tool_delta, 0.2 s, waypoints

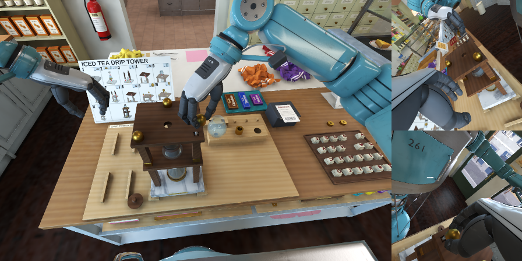R 12 295 275, -2 100 -3, -83 -3 -56, 19, tips 15 29 124, 23 62 126, 7 63 126. L -271 316 322, 0 100 0, -94 0 -35, 36, tips 16 -21 124, 24 -72 125, 6 -72 125. Base. Camera 1439, 0 78 63, 100 0 0

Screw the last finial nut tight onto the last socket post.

R497509514499500497485t501511497i499495498m500493498 L500500500500500500499t501501500m500500500 B500500500
